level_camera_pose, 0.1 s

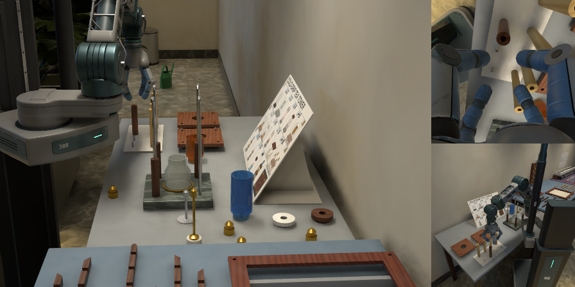R -276 569 2000, 2 100 -7, 89 -5 -45, 55, tips 0 -37 158, 37 0 158, 0 37 157, -37 0 157. Base. Camera 1459, 0 35 94, 100 0 0
R431642750502600493589495455055t500500500i500500500m500500500r500500500 B500500500

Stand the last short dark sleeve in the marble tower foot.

R429646757500600499589499455055
